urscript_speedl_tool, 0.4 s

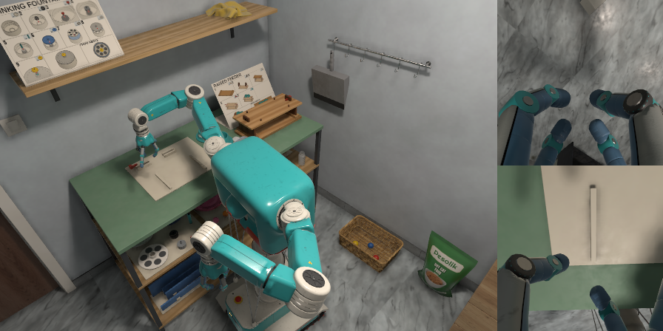R -552 961 1289, -4 100 3, 99 4 -11, 32, tips 0 -23 123, 96 0 108, 0 23 123, -96 0 108. L -165 929 572, -1 100 0, 79 0 62, 29, tips 0 21 123, 21 0 123, 0 -21 123, -21 0 123. Base. Camera 1167, -5 64 77, 100 7 0

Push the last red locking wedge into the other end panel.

speedl(in_tool([0.065, -0.104, 0.079, 0.00, -0.04, 0.35]), a=5) # right
rq_move(190) # right
set_thumb([0.000, 0.000, 0.000]) # right
set_index([0.000, 0.000, 0.000]) # right
set_middle([0.000, 0.000, 0.000]) # right
set_ring([0.000, 0.000, 0.000]) # right
speedl(in_tool([0.000, 0.000, 0.000, 0.00, 0.00, 0.00]), a=5) # left
rq_move(197) # left
set_thumb([0.000, 0.000, 0.000]) # left
set_index([0.000, 0.000, 0.000]) # left
set_middle([0.000, 0.000, 0.000]) # left
set_ring([0.000, 0.000, 0.000]) # left
set_base([0.002, 0.000, -0.003])
